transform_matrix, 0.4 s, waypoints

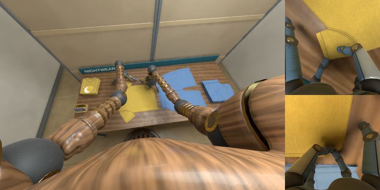R 669 -194 17, 0 0 -100, 70 -71 0, 0, tips 0 -8 176, 115 0 177, 0 10 175, -115 0 177. L 773 97 23, -2 0 -100, -100 1 2, 46, tips 0 33 179, 144 0 159, 0 -32 179, -146 0 158. Base. Camera 101 -12 969, 44 -7 -89, -16 -99 0
right matrix: 0.712 0.702 -0.002 0.669 0.702 -0.712 -0.003 -0.194 -0.003 0.001 -1.000 0.017; gripper: 0.000; thumb: 0.000 -0.008 0.176; index: 0.115 0.000 0.177; middle: 0.000 0.010 0.175; ring: -0.115 0.000 0.177
left matrix: -0.012 -1.000 -0.021 0.773 -1.000 0.012 -0.002 0.097 0.002 0.021 -1.000 0.023; gripper: 0.046; thumb: 0.000 0.033 0.179; index: 0.144 0.000 0.159; middle: 0.000 -0.032 0.179; ring: -0.146 0.000 0.158
base: 0.000 0.000 0.000

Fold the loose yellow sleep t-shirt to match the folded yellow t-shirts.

right matrix: 0.712 0.703 -0.002 0.669 0.703 -0.712 -0.003 -0.194 -0.003 0.001 -1.000 0.017; thumb: 0.000 0.014 0.160; middle: 0.000 -0.022 0.150
left matrix: -0.012 -1.000 -0.021 0.772 -1.000 0.012 -0.002 0.097 0.003 0.021 -1.000 0.018; gripper: 0.047; index: 0.146 0.000 0.157
